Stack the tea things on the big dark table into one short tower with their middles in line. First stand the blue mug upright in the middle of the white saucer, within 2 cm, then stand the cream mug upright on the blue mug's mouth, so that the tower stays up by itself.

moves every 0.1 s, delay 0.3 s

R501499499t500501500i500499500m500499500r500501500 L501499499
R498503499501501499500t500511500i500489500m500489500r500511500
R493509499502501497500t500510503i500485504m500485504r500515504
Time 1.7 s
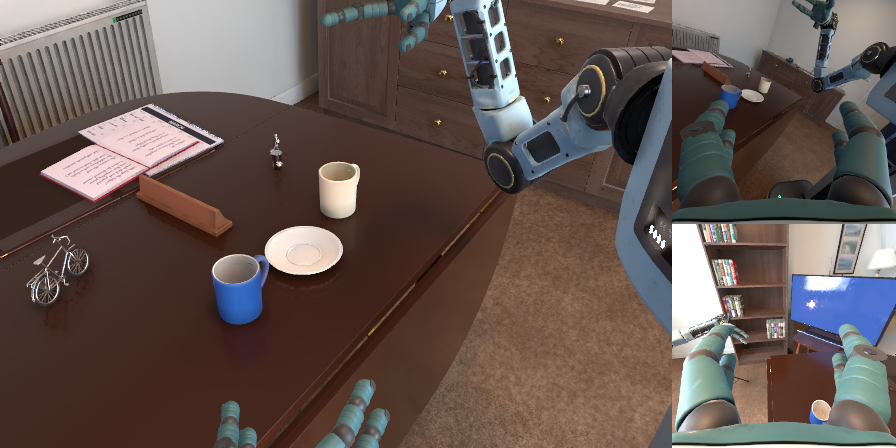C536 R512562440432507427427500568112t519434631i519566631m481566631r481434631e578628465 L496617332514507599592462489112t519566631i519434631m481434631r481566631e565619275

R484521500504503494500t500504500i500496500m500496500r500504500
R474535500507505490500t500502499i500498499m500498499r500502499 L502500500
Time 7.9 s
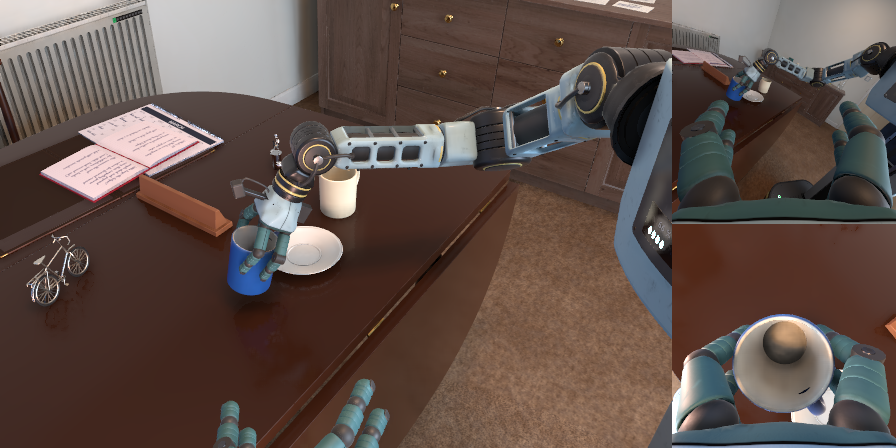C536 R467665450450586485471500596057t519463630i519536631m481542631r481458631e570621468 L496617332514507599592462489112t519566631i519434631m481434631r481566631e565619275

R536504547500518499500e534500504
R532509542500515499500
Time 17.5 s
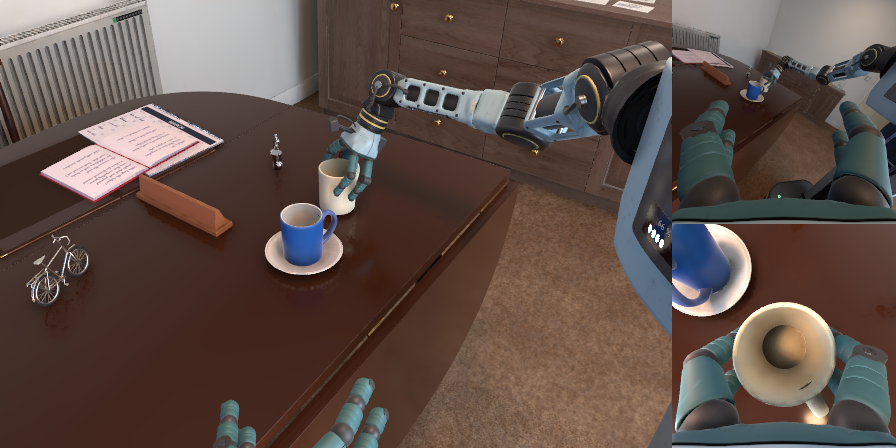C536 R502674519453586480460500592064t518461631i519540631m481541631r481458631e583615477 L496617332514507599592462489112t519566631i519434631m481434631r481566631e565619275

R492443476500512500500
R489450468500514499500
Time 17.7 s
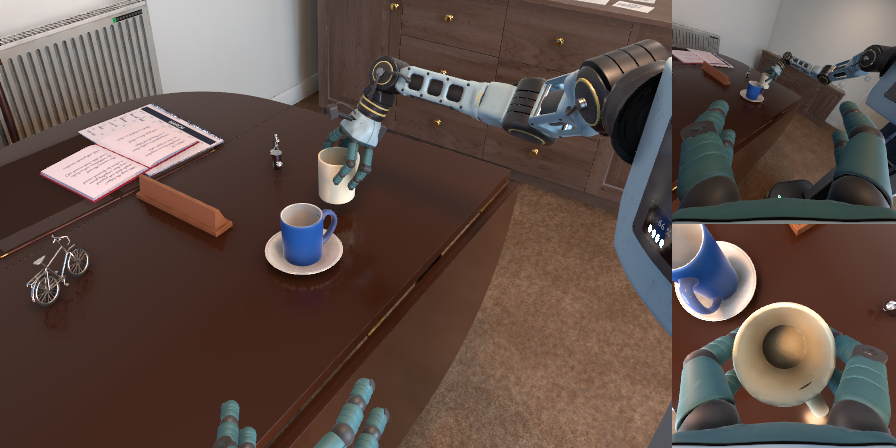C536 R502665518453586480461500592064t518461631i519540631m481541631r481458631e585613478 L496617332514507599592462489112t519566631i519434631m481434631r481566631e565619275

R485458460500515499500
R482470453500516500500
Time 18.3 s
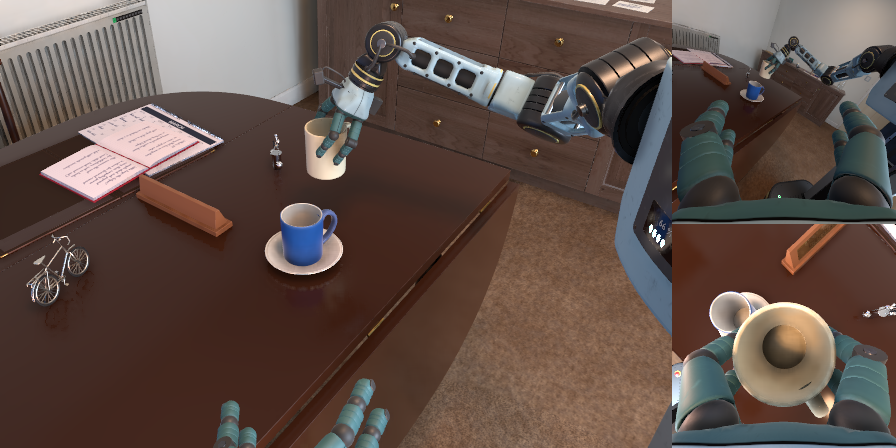C536 R496643503451587492483499598064t518461631i519540631m481541631r481458631e592613478 L496617332514507599592462489112t519566631i519434631m481434631r481566631e565618275

R482506452499510500500e487504498
R487508462499507500500
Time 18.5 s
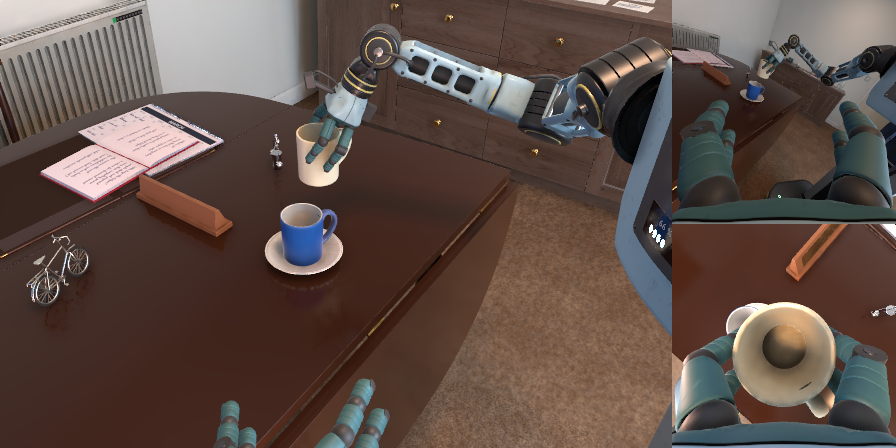C536 R493642496451587495489500599064t518461631i519540631m481541631r481458631e592613478 L496617332514507599592462489112t519566631i519434631m481434631r481566631e565619275

R492509475500505500500
R496507486
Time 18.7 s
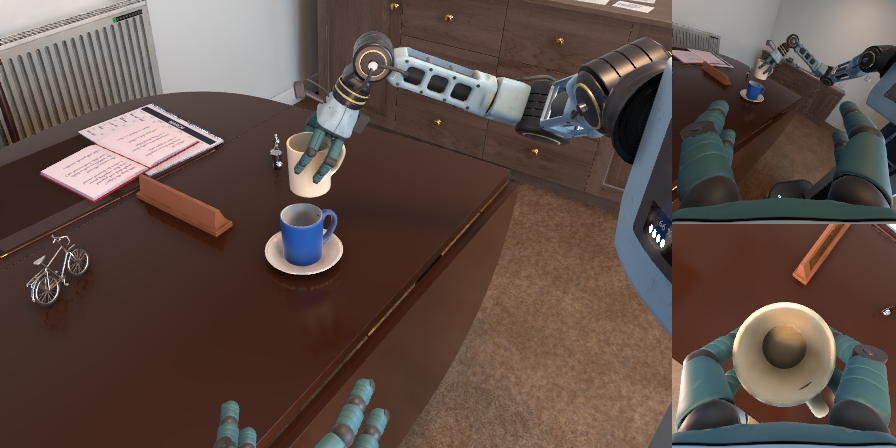C536 R489643486451587499499500600064t518461631i519540631m481541631r481458631e590614478 L496617332514507599592462489112t519566631i519434631m481434631r481566631e565619275

R499504493
hold
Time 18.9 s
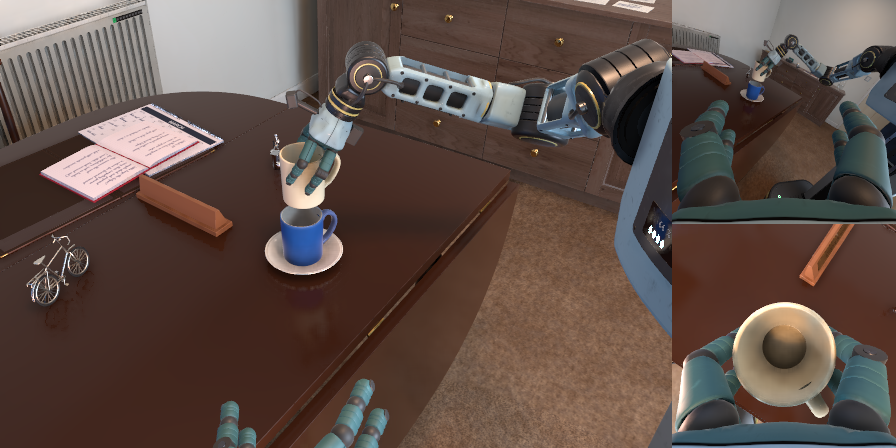C536 R487644480451587501503500600064t518461631i519540631m481541631r481458631e589614477 L496617332514507599592462489112t519566631i519434631m481434631r481566631e565619275

hold
hold
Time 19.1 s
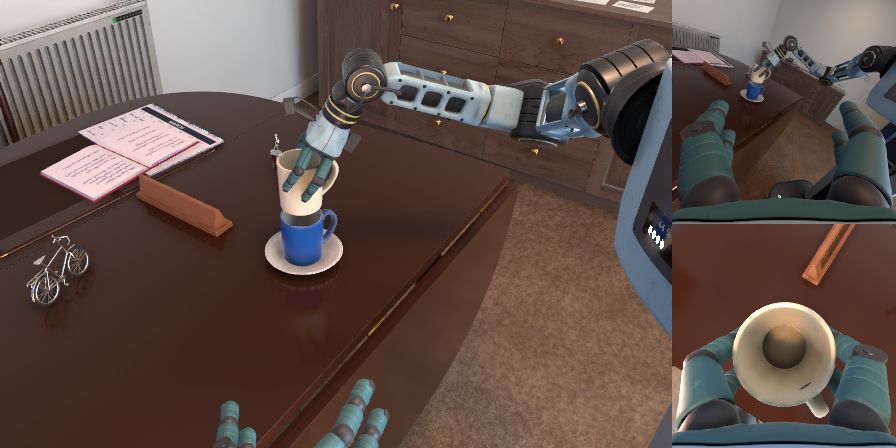C536 R486646478451587502505500600064t518461631i519540631m481541631r481458631e588615477 L496617332514507599592462490112t519566631i519434631m481434631r481566631e565619275

hold
R502500499
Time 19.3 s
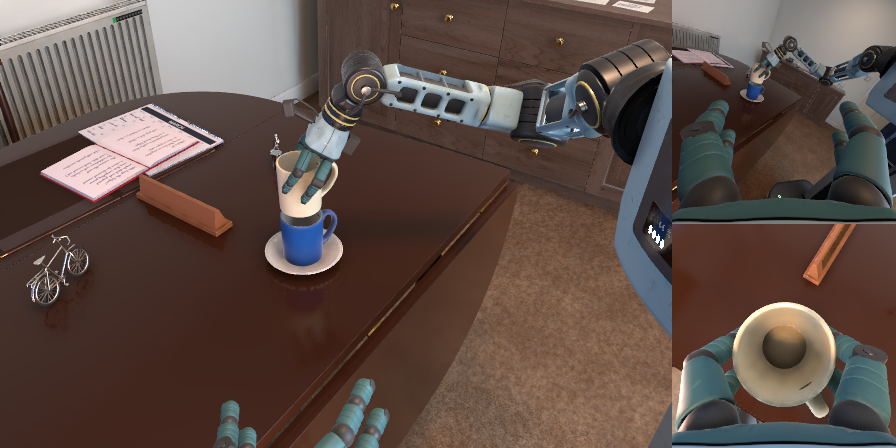C536 R486646477451587502505500600064t518461631i519540631m481541631r481458631e588615477 L496617332514507599592462490112t519566631i519434631m481434631r481566631e565619275

R502503499500500499500
R502505499
R501506499
R501505499
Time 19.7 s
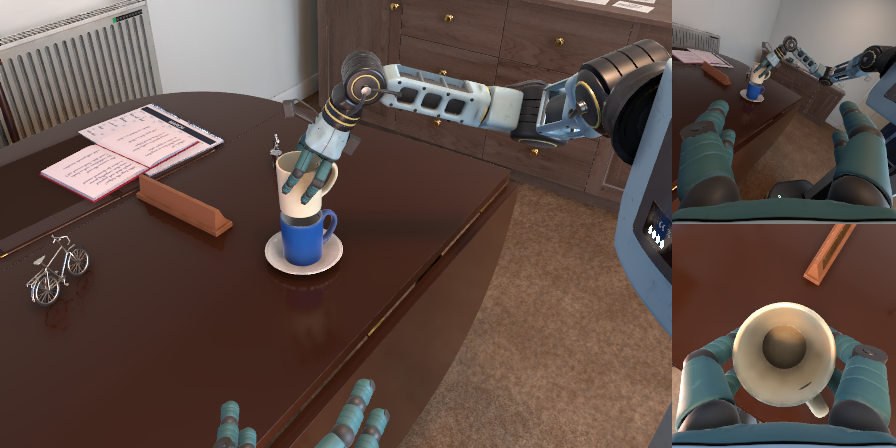C536 R486646477451587502505500600064t518461631i519540631m481541631r481458631e588615477 L496617332514507599592462490112t519566631i519434631m481434631r481566631e565619275

R501505499
R502505499
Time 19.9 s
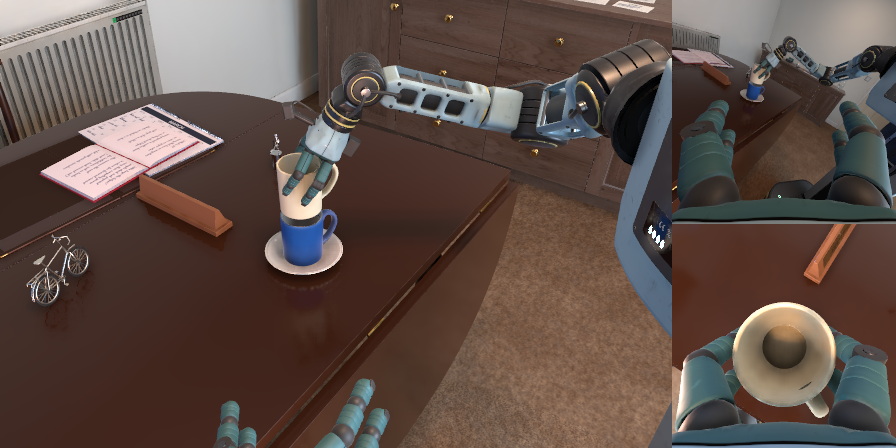C536 R486647477452588502505500600064t518461631i519540631m481541631r481458631e588615477 L496617332514507599592462489112t519566631i519434631m481434631r481566631e565619275

R502506499
R502506499
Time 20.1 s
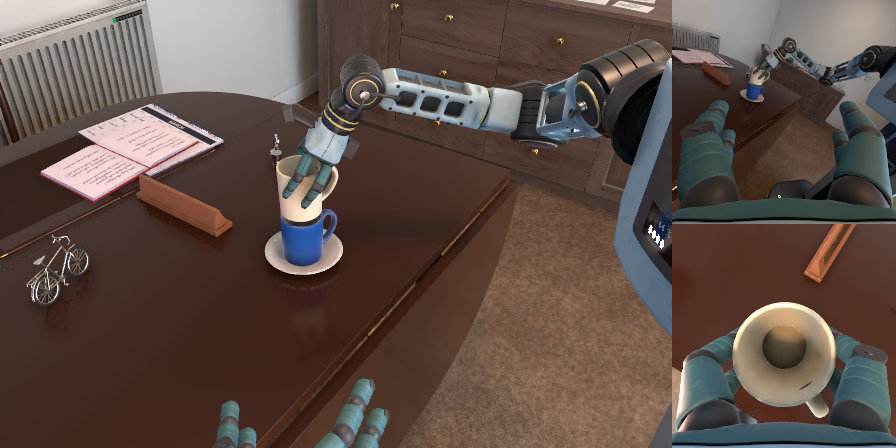C536 R486649477452588502505500600064t518461631i519540631m481541631r481458631e588615477 L496617332514507599592462489112t519566631i519434631m481434631r481566631e565619275

R501505499
R501503499
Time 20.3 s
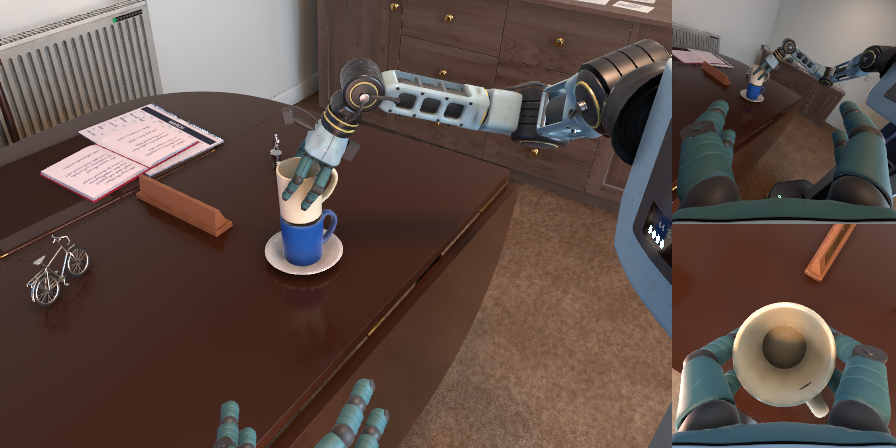C536 R486650477452588502505500600063t518461631i519540631m481541631r481458631e588615477 L496617332514507599592462489112t519566631i519434631m481434631r481566631e565619275

R501502499
R501498499
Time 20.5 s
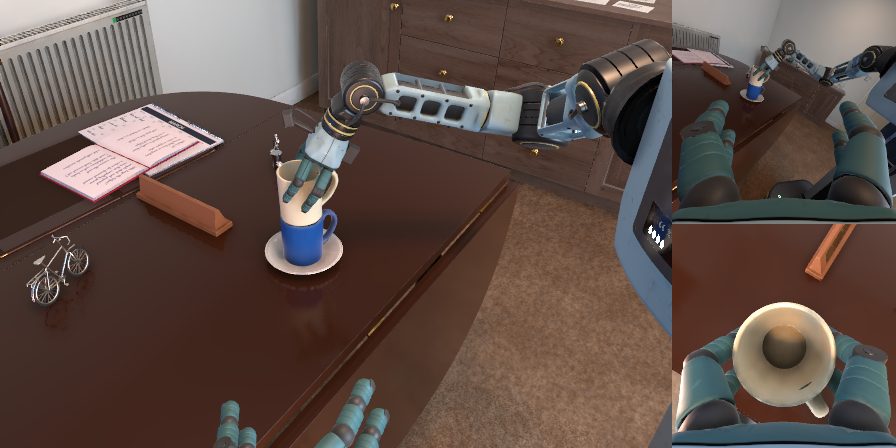C536 R486651477452588502505500600063t518461631i519540631m481541631r481458631e588616476 L496617332514507599592462489112t519566631i519434631m481434631r481566631e565619275

hold
hold
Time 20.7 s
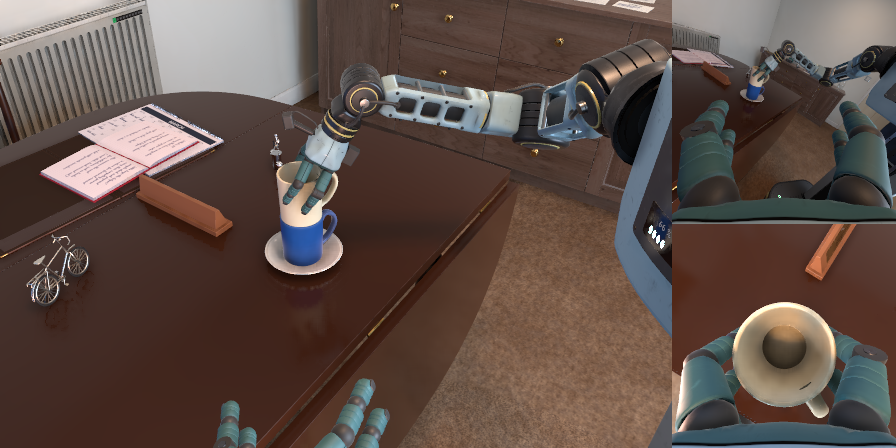C536 R486652477452588502505500600063t518461631i519540631m481541631r481458631e588616476 L496617332514507599592462489112t519566631i519434631m481434631r481566631e565619275

hold
hold
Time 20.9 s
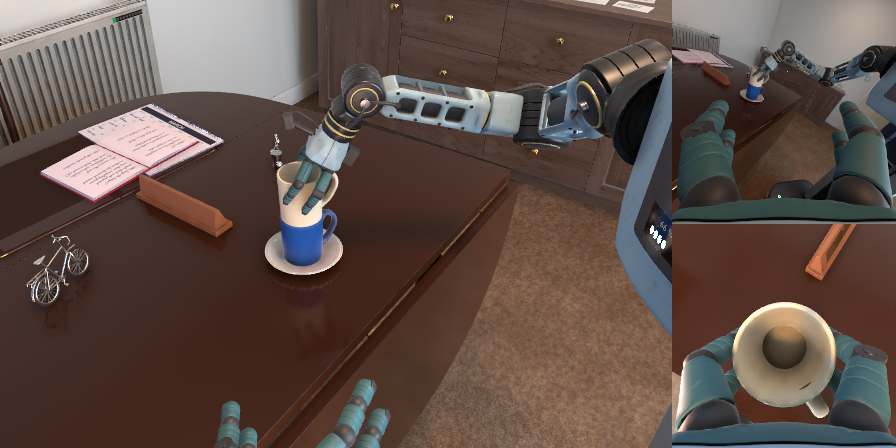C536 R486652477452588502505500600063t518461631i519540631m481541631r481458631e588616476 L496617332514507599592462489112t519566631i519434631m481434631r481566631e565619275

hold
Rt500507499i500488499m500487499r500513499
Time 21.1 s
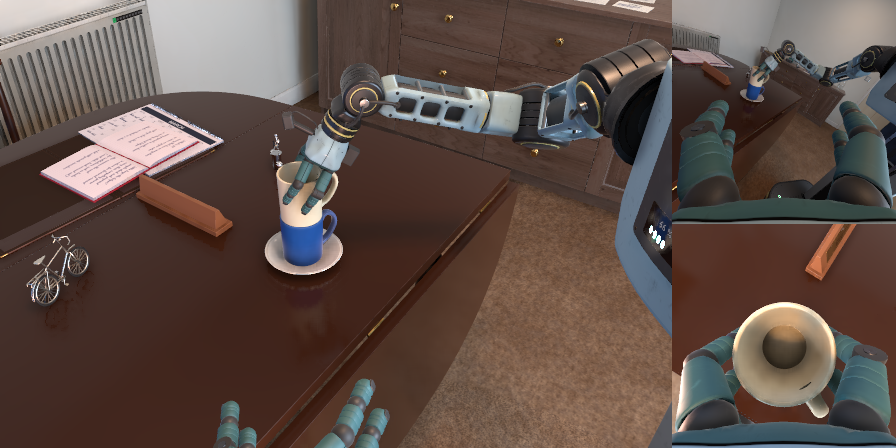C536 R486652477452588502505500600063t518461631i519540631m481541631r481458631e588616476 L496617332514507599592462489112t519566631i519434631m481434631r481566631e565619275

R501499500t500499500i500499500m500499500r500499500
Rt500498500i500502500m500502500r500498500
Rt500496500i500504500m500504500r500496500
Rt500493500i500507500m500507500r500494500
R501499499t500493500m500507500r500494500
Rt500496500i500504500m500503500r500498500
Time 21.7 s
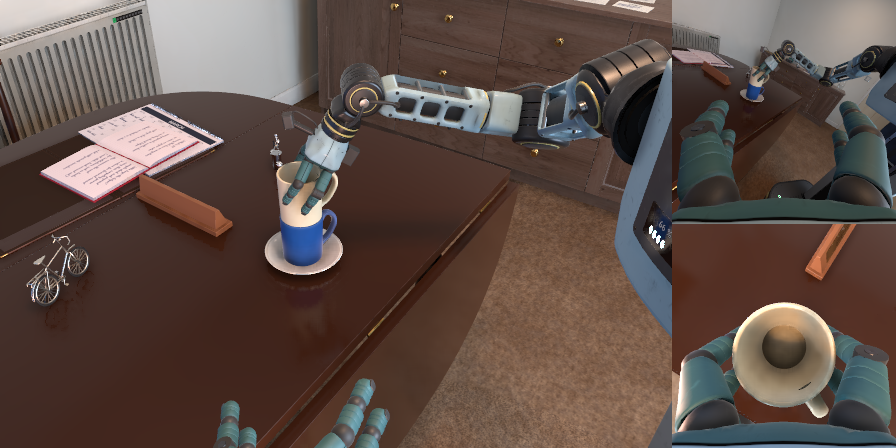C536 R486652477452588502505500600067t518458630i519542631m481543631r481456631e588616476 L496617332514507599592462489112t519566631i519434631m481434631r481566631e565619275

Ri500501500
R502495499t500489500i500511500m500510500r500490500
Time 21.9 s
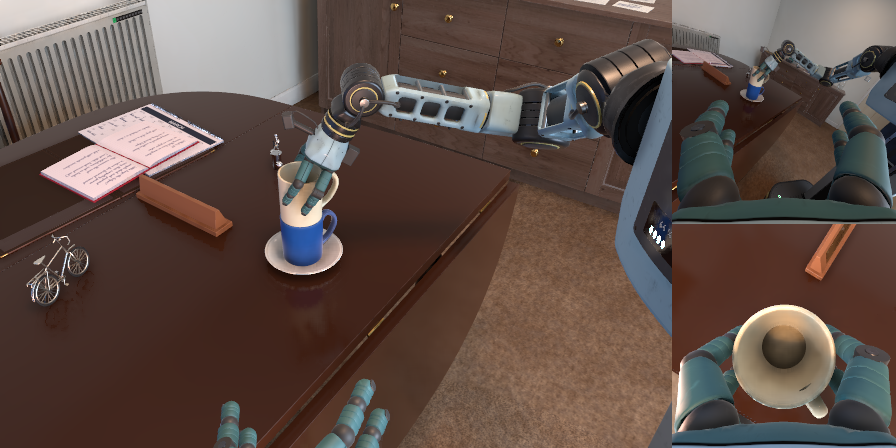C536 R486652477452588502505500600073t518456630i519545631m481545631r481454631e588616476 L496617332514507599592462489112t519566631i519434631m481434631r481566631e565619275

R502489499t500483501i500518500m500517500r500483500
R502477499t500485500r500484500
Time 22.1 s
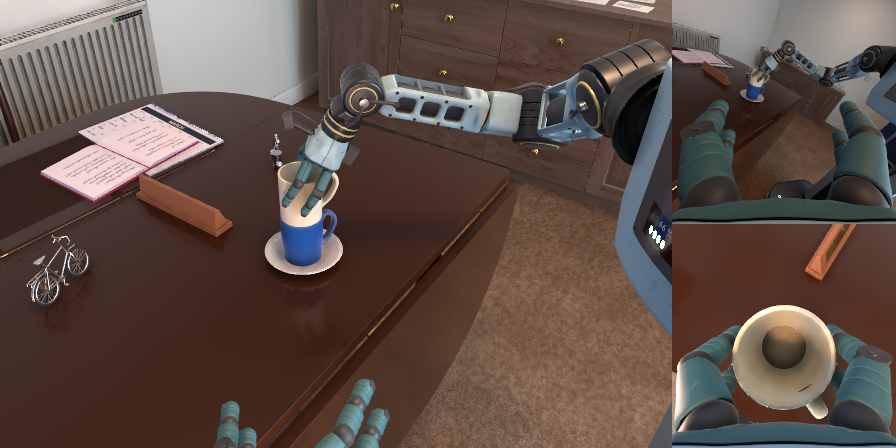C536 R486652477452588502505500600079t518452631i519548631m481549631r481451631e588616476 L496617332514507599592462489112t519566631i519434631m481434631r481566631e565619275

R502463499t500492500
R506452499
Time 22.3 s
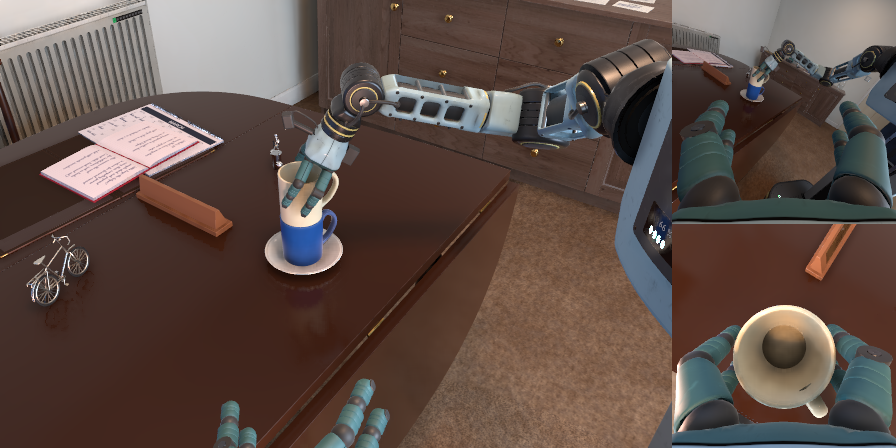C536 R486651477452588502505500600084t518449631i519550631m481550631r481450631e588616477 L496617332514507599592462489112t519566631i519434631m481434631r481566631e565619275

R513447498
R524449498
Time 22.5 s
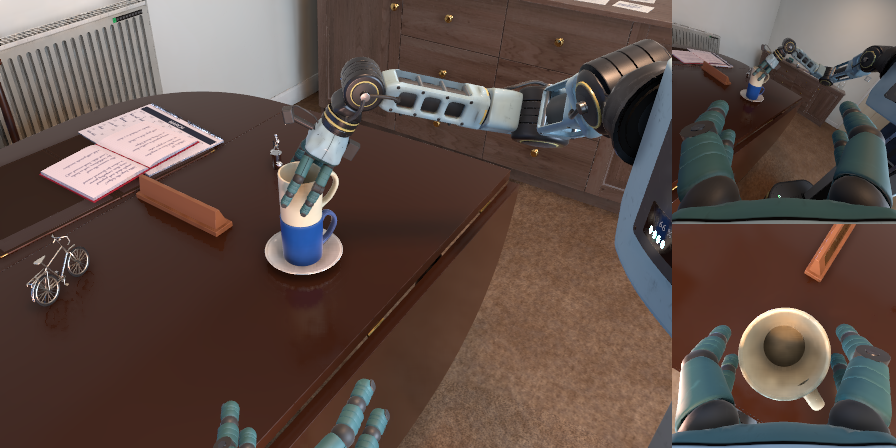C536 R486649477452588502505500600110t518436631i519563631m481563631r481438631e588615477 L496617332514507599592462489112t519566631i519434631m481434631r481566631e565619275

R535454498
R542463497
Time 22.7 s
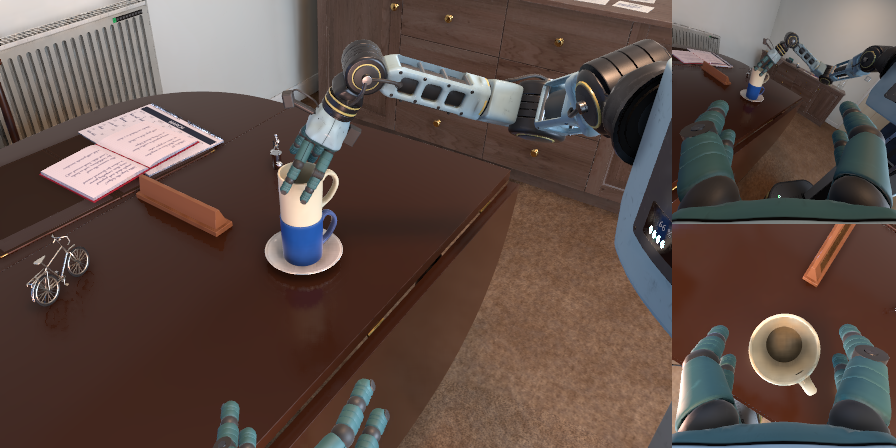C536 R486642477452588502505500600112t518434631i519566631m481566631r481434631e587613478 L496617332514507599592462489112t519566631i519434631m481434631r481566631e565619275

R543471497
R537480497
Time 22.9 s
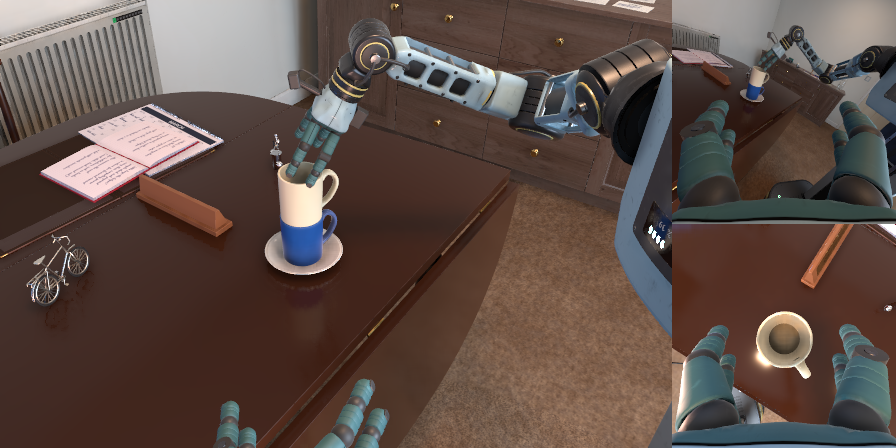C536 R490632477452588502505500600112t518434631i519566631m481566631r481434631e588612479 L496617332514507599592462489112t519566631i519434631m481434631r481566631e565619275

R528487498
R519493499
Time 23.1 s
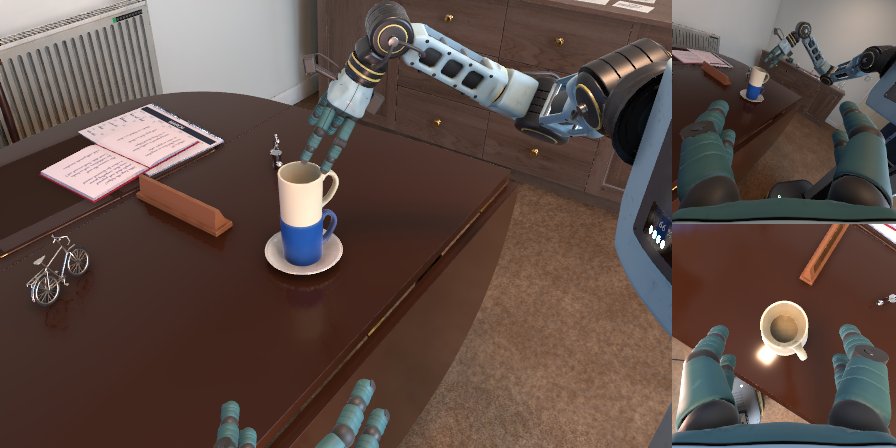C536 R497626477451587502505500600112t518434631i519566631m481566631r481434631e590613478 L496617332514507599592462489112t519566631i519434631m481434631r481566631e565619275

hold
hold
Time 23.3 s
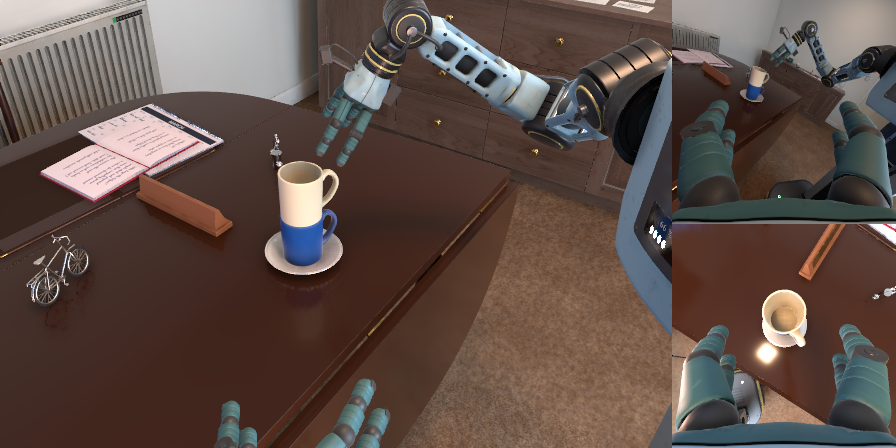C536 R503623477451587502505500600112t518434631i519566631m481566631r481434631e594615477 L496617332514507599592462489112t519566631i519434631m481434631r481566631e565619275

hold
hold
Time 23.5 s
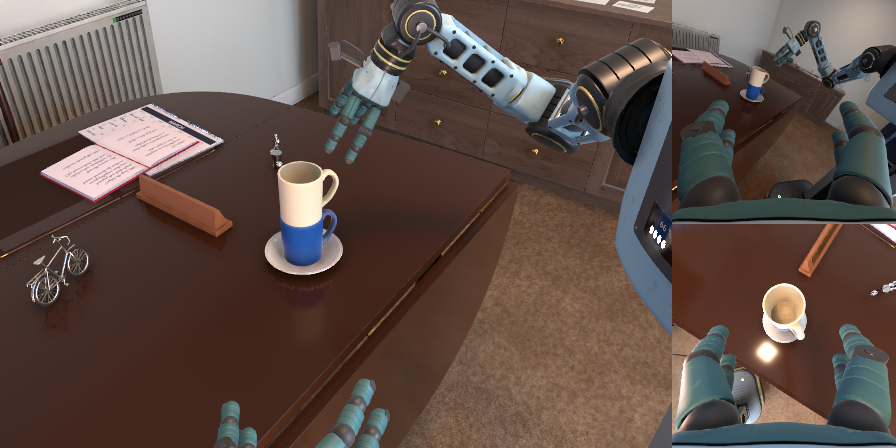C536 R505622476452588502505500600112t518434631i519566631m481566631r481434631e596616476 L496617332514507599592462489112t519566631i519434631m481434631r481566631e565619275

hold
hold
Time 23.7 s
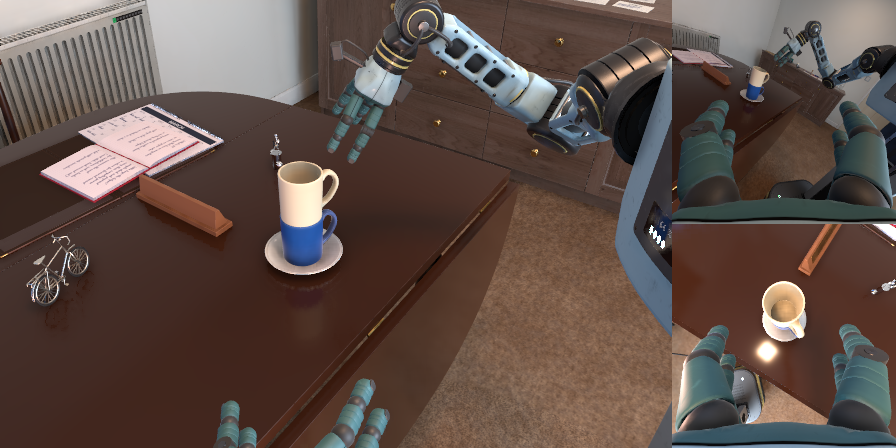C536 R506622477452588502505500600112t518434631i519566631m481566631r481434631e596616476 L496617332514507599592462489112t519566631i519434631m481434631r481566631e565619275

hold
hold
